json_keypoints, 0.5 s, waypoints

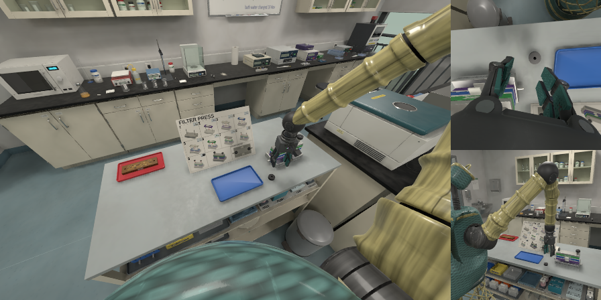R 554 -405 121, -1 -1 -100, 19 98 -1, 56. Base. Head -14 44. Camera 130 -20 687, 70 -17 -69, -24 -97 0
{"arm": {"points": [555.0, -404.8, 241.4, 547.2, -442.7, 121.7, 561.4, -368.3, 121.2]}, "base": [0.0, 0.0, 0.000], "head": [-0.241, 0.768]}

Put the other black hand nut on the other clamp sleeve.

{"arm": {"points": [540.9, -385.4, 188.3, 562.0, -416.1, 68.2, 518.9, -353.8, 68.5]}, "base": [0.1, 0.2, 0.000]}
